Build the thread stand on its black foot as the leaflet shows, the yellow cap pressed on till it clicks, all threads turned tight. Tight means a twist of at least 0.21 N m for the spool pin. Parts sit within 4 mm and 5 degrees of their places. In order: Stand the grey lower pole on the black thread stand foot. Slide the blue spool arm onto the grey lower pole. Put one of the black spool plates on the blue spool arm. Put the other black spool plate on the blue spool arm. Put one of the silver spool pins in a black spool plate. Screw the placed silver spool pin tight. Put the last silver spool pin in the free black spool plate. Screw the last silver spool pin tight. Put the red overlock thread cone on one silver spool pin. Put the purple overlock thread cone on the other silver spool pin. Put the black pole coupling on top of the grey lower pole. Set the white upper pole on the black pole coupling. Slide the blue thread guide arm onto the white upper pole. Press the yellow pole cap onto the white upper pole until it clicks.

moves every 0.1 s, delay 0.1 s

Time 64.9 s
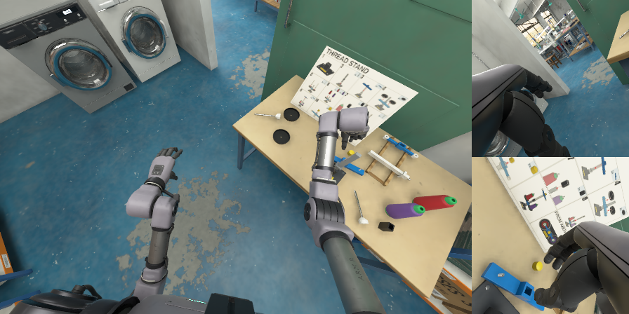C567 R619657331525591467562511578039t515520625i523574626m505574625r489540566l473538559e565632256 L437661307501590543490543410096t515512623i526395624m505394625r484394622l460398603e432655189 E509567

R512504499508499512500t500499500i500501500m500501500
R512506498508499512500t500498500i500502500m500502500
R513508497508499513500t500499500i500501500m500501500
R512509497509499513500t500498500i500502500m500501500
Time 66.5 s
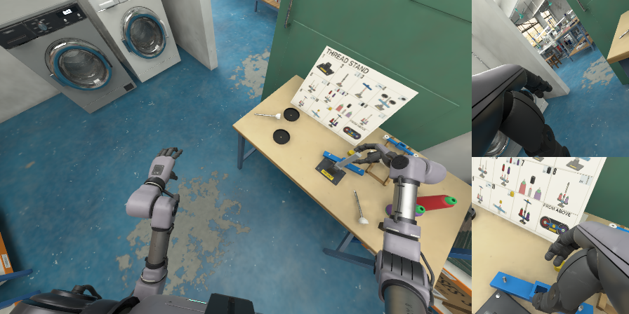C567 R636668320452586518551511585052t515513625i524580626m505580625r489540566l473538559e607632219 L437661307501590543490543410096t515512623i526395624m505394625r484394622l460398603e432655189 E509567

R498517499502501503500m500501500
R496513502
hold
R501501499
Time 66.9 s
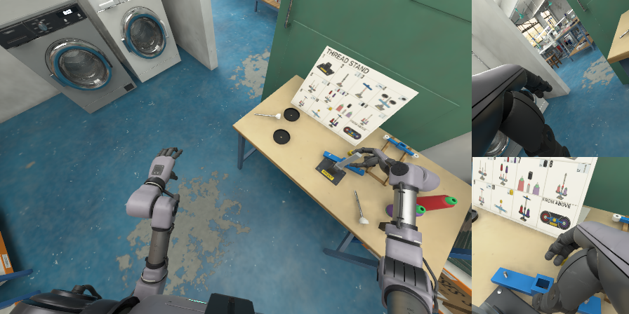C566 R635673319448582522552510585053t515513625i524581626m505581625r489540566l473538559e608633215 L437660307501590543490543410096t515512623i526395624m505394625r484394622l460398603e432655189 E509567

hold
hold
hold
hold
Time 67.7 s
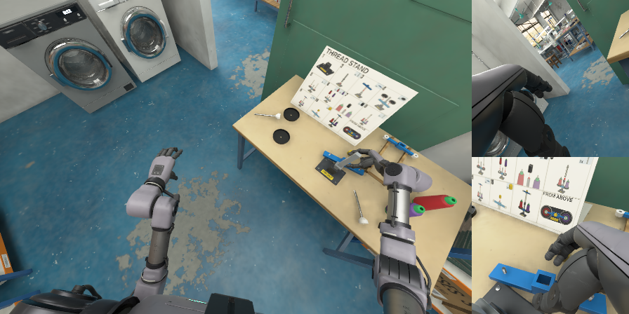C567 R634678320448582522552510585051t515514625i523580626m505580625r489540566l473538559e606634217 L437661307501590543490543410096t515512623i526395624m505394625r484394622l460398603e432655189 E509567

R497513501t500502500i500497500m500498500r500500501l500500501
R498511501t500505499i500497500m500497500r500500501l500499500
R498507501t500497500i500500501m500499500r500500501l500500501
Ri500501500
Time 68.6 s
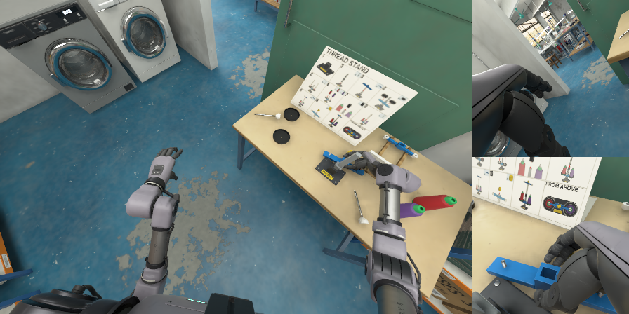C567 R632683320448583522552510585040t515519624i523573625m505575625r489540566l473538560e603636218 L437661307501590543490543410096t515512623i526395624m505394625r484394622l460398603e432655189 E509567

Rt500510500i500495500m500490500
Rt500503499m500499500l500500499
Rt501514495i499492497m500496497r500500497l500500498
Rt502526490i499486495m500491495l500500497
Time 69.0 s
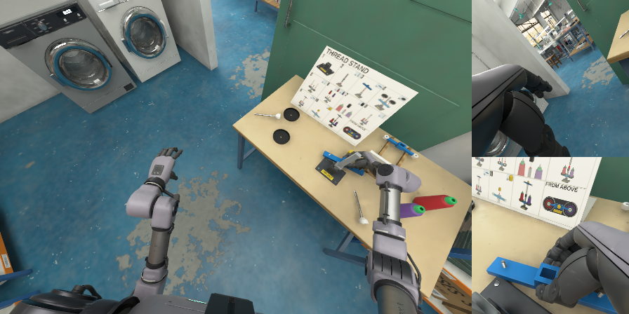C567 R632683320448583522552510585027t515525625i522567626m505567626r489540566l473538560e603636218 L437661307501590543490543410096t515512623i526395624m505394625r484394622l460398603e432655189 E509567

Rt503528489i499485495m500488495r500500497
Rt503529490i499483495m500487496r500500497l500500498
Rt503528490m500487495r500500497l500500498
Rr500500497l500500498
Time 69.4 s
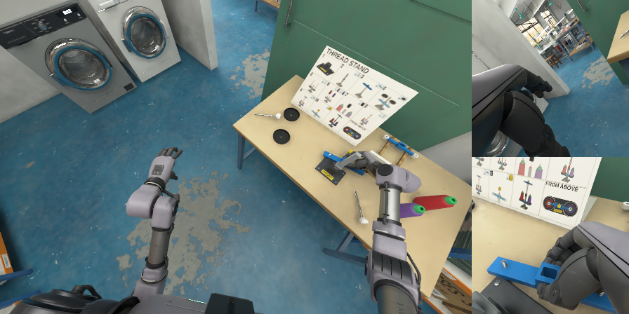C567 R632683320448583522552510585024t515528624i522567625m505567624r489540562l473538557e603636218 L437661307501590543490543410096t515512623i526395624m505394625r484394622l460398603e432655189 E509567

Rr500501497l500500498
R500498500
R500488500t504529489r500501498l500501498
R501476500
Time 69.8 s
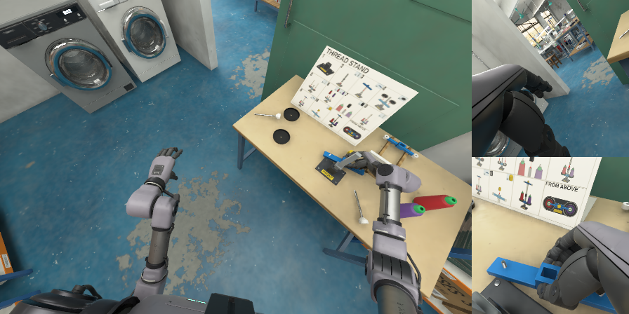C567 R632683320448583522552510585024t514527624i522566625m505567624r488541558l473538554e603636218 L437661307501590543490543410096t515512623i526395624m505394625r484394622l460398603e432655189 E509567

R502470500500501499500r500501498l500501498
R502468501501503499500
R500468501501503499500
R500469500501503499500r500501499l500501499
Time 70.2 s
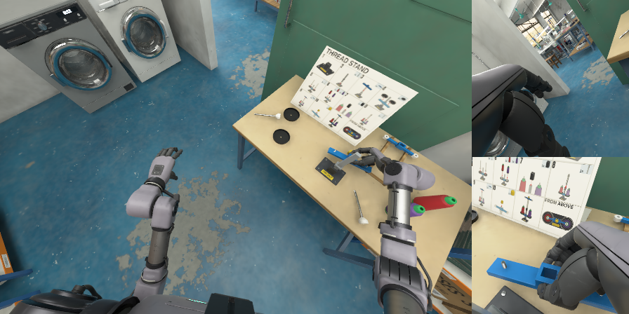C567 R633671320449583524554509584024t514527624i522566625m505567624r488542556l473539552e607634215 L437661307501590543490543410096t515512623i526395624m505394625r484394622l460398603e432655189 E509567

R500469500502503500500
R500470500501503500500
R498470500501503499500
R497470500501503499500
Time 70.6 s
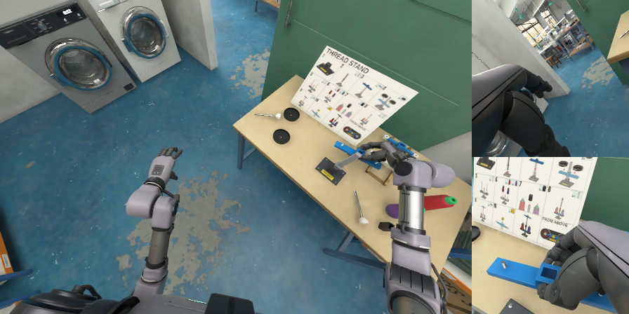C567 R633657320452583527558507581024t514527624i522566625m505567624r488543555l472540551e611631212 L437661307501590543490543410096t515512623i526395624m505394625r484394622l460398603e432655189 E509567

R496472498501503500500
R496473498500503500500
R495475497500503500500t506529489l500501500
R494474497500502500500
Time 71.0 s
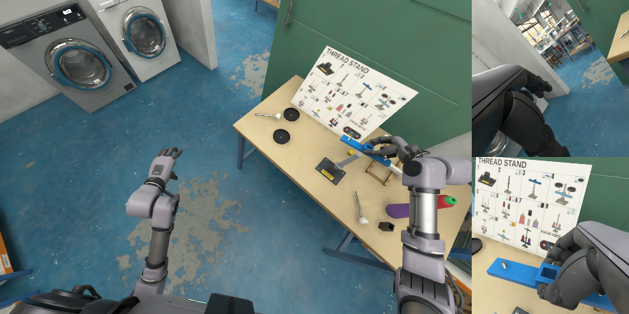C567 R631645320454583530562506578024t514527624i522566625m505567624r488543555l472540551e614628210 L437661307501590543490543410096t515512623i526395624m505394625r484394622l460398603e432655189 E509567

R493476496499502499500
R491476496499502499500
R489478494500503500500
R487479493501503500500
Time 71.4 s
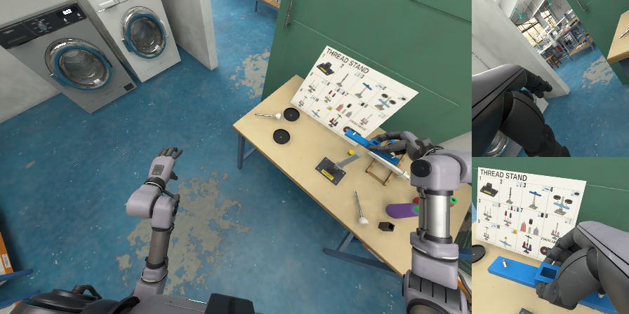C567 R628634318456584532565505576024t516527624i522567625m505567624r488543555l472541551e617625209 L437661307501590543490543410096t515512623i526395624m505394625r484394622l460398603e432655189 E509567

R484483490501503499500
R481487489501504498500
R479492487501504498500
R480497487502504498500t503528489
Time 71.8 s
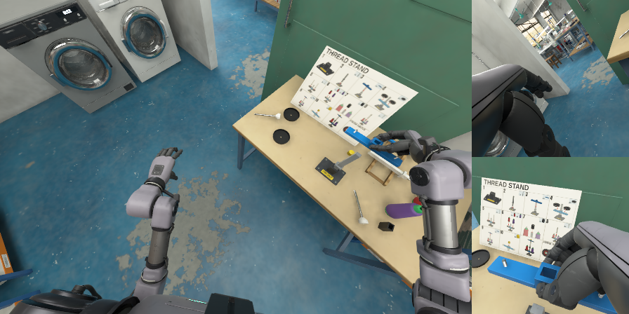C567 R621627314460584536570503572024t516527624i522567625m505566624r488543555l472541551e619623205 L437661307501590543490543410096t515512623i526395624m505394625r484394622l460398603e432655189 E509567

R487505491
R493512496500501499500
R497509500
R499503501
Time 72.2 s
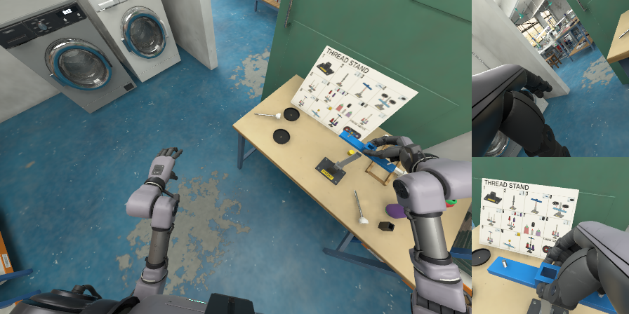C567 R615629310464585539573500569024t516528624i522567625m505567624r488543555l472541551e617626200 L437661307501590543490543410096t515512623i526395624m505394625r484394622l460398603e432655189 E509567

hold
hold
hold
hold
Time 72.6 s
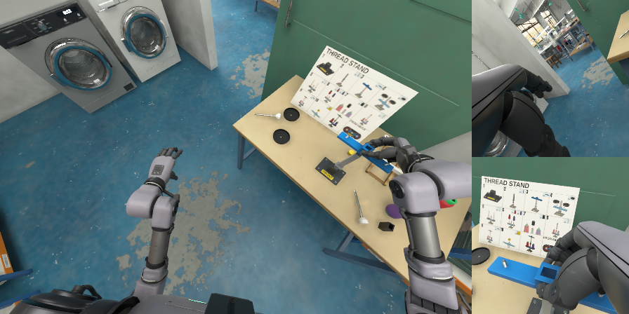C567 R615630310464585538573500569024t516528624i522567625m505567624r488543555l472541551e616627200 L437661307501590543490543410096t515512623i526395624m505394625r484394622l460398603e432655189 E509567

R501504500501500501500
R502508499501499501500
R501509499501499500500
R501508500502499500500
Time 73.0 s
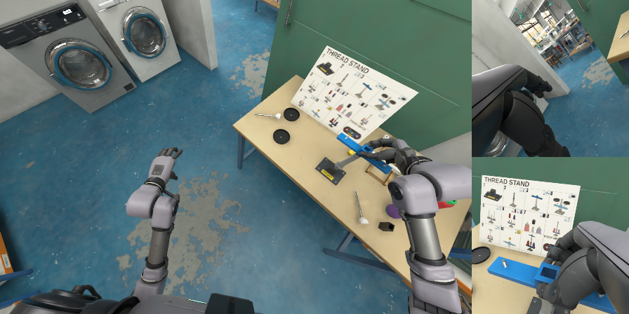C567 R615632310463584539572500569024t516528624i522567625m505567624r488543555l472541551e617626198 L437661307501590543490543410096t515512623i526395624m505394625r484394622l460398603e432655189 E509567

R500505500
hold
R500500500
hold
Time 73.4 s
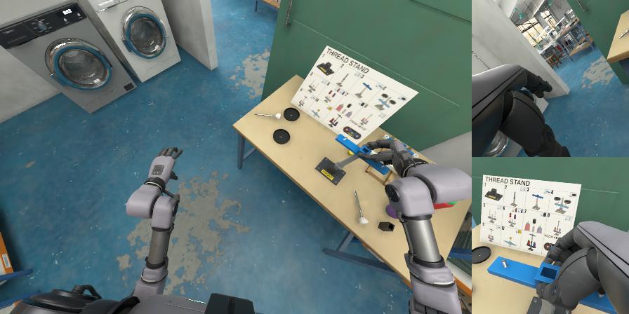C567 R615634310462584540572499570024t516528624i522567625m505567624r488543555l472541551e617626196 L437661307501590543490543410096t515512623i526395624m505394625r484394622l460398603e432655189 E509567

hold
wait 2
R501500500
R500501500499500499500
R500503500
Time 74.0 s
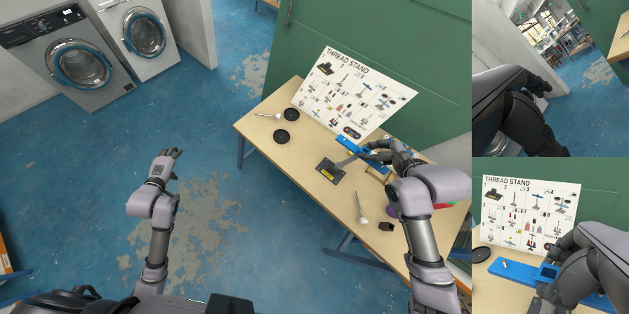C567 R615634310463584540572499570024t516528624i522567625m505567624r488543555l472541551e617626196 L437661307501590543490543410096t515512623i526395624m505394625r484394622l460398603e432655189 E509567

R500504501500500500500
R501505500
R500504499
R500504500
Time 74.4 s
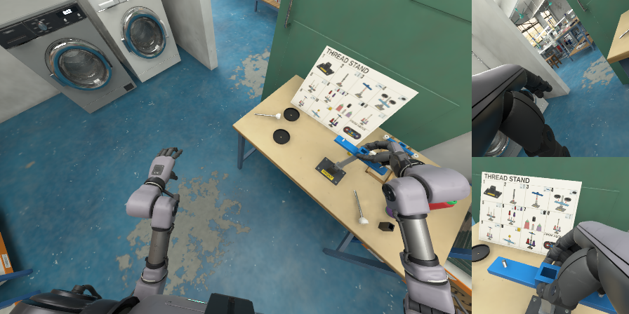C567 R615636310463584539572499570024t516528624i522567625m505567624r488543555l472541551e615628197 L437661307501590543490543410096t515512623i526395624m505394625r484394622l460398603e432655189 E509567

R500504500
R500503500
hold
hold
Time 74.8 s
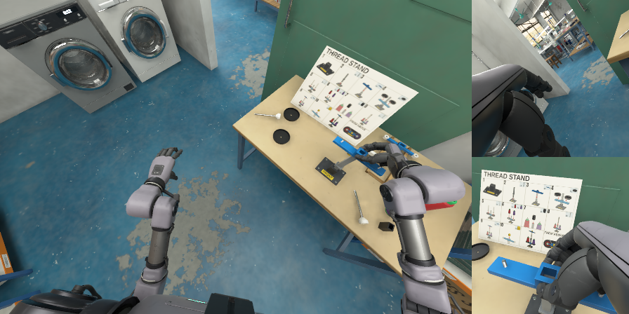C567 R615638310463584539572499570024t516528624i522567625m505567624r488543555l472541551e614629196 L437661307501590543490543410096t515512623i526395624m505394625r484394622l460398603e432655189 E509567

hold
R500508500
R500518500
R500523500
R500524500
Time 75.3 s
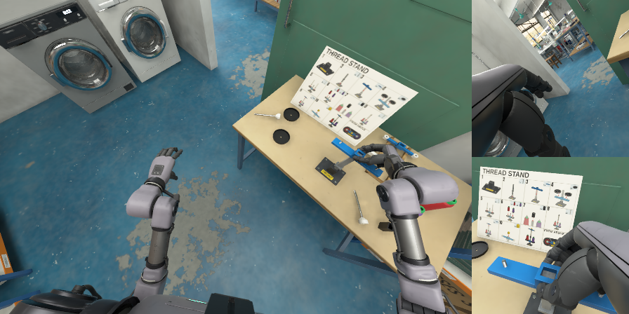C567 R615642310463584539572499570024t516528624i522567625m505567624r488543555l472541551e612632196 L437661307501590543490543410096t515512623i526395624m505394625r484394622l460398603e432655189 E509567

R501524500
R500523500
R500523500
R500523500
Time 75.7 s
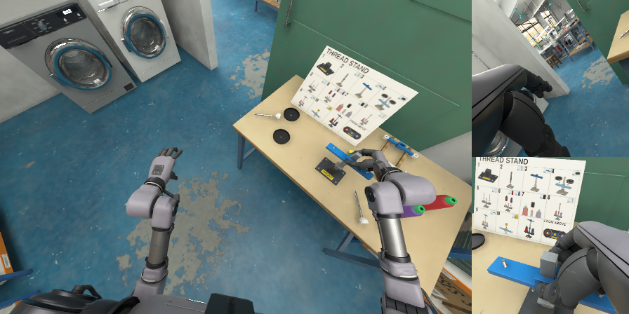C567 R615652310463584539572499570024t516528624i522567625m505567624r488543555l472541551e606637195 L437661307501590543490543410096t515512623i526395624m505394625r484394622l460398603e432655189 E509567

R500522500
R500518500
R500512500
R501508500
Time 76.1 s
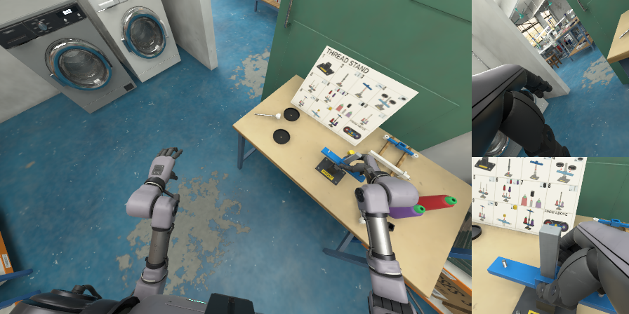C567 R615662310463584539572499570024t516528624i522567625m505567624r488543555l472541551e601642194 L437661307501590543490543410096t515512623i526395624m505394625r484394622l460398603e432655189 E509567

hold
hold
R500500500
Rt502528490i499482494m500488496
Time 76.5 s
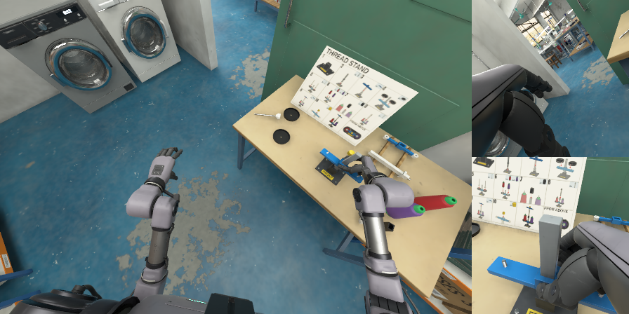C567 R615664310463584540572499570024t516528624i522567625m505567624r488543555l472541551e600642194 L437661307501590543490543410096t515512623i526395624m505394625r484394622l460398603e432655189 E509567

Rt502521493i499486496m500491497
Rt501507498i500495499m500497499
Rt501500500i500501500m500500499
R500501500t501500500m500501500
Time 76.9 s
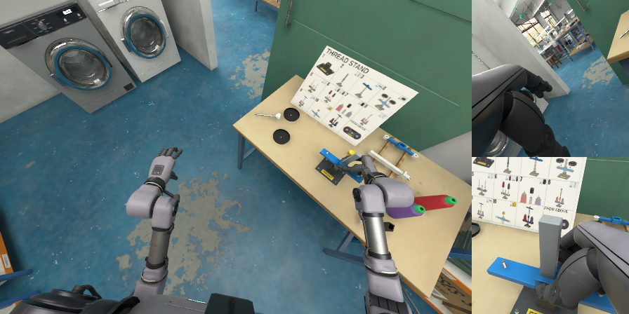C567 R615664310463584540572499570026t515526624i522567625m505567625r488543555l472541551e600642194 L437661307501590543490543410096t515512623i526395624m505394625r484394622l460398603e432655189 E509567

Rt501500500i500501500m500501500
Ri500501500m500501500
R500500500t500498500i500503500m500503500
Rt499494500i501505500m500506500r500499503l500499502
Rr500498506l501498505
Rt499497501m500502501r500498507l501498506
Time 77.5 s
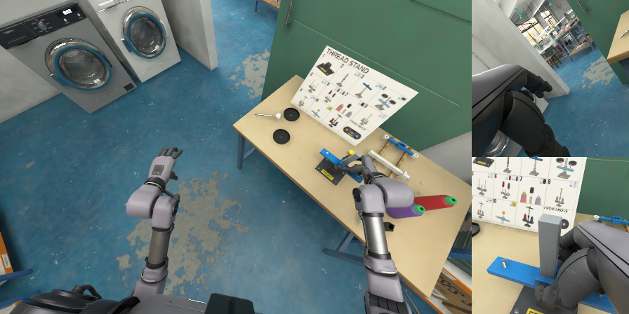C567 R615664310463584539572499570033t516523624i523571626m505572625r488543556l472540552e600642194 L437661307501590543490543410096t515512623i526395624m505394625r484394622l460398603e432655189 E509567

Rr500499506l500498505
Rt500501500r500499504l500499503
Rr500499503l500500502
Rl500500501
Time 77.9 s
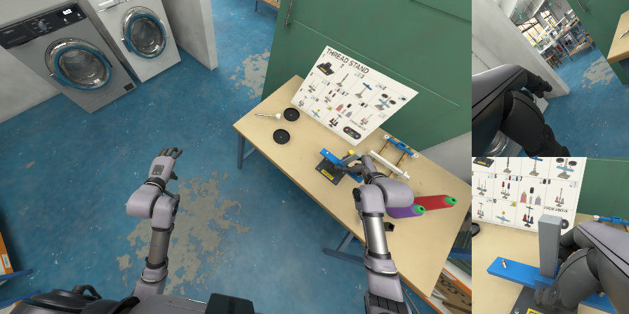C567 R615664310463584539572499570038t515520625i523574626m505574626r489540565l473538558e600642194 L437661307501590543490543410096t515512623i526395624m505394625r484394622l460398603e432655189 E509567

Rr500500501
R500499500t500498500i500501500m500501500
R502494497t500497500i500502500m500502500
R505488494t500498500i500501500m500501500
R509482491t500497500i500503500m500503500
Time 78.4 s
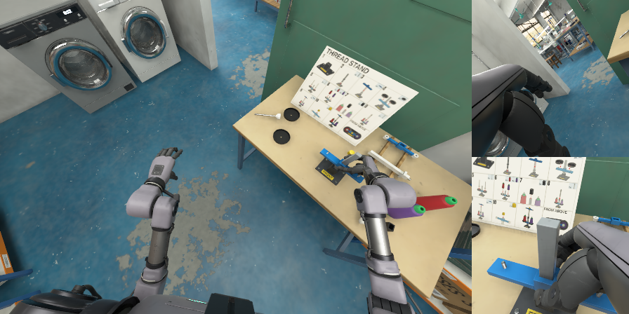C567 R616663309463584540572499570041t515519624i523575626m505575626r489540566l473538559e601642194 L437661307501590543490543410096t515512623i526395624m505394625r484394622l460398603e432655189 E509567

R510475491500499499500t500499500i500501500m500501500
R505467499500497497500t500497500i500503500m500503500
R498462508500495495500t500499500i500501500m500501500
R491466515500493494500t500496500i500504500m500504500
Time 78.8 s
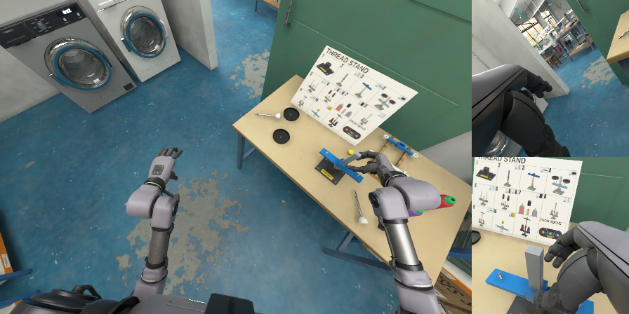C567 R618650308465585539570496572046t515516624i523577626m505578626r489540566l473538559e611632190 L437661307501590543490543410096t515512623i526395624m505394625r484394622l460398603e432655189 E509567

R488475518500493494500t500499500i500501500m500501500
R484482519500492494500t500496500i500504500m500504500
R482487519500492494500t500499500i500501500m500501500
R480491520500492494500t500496500i500504500m500504500
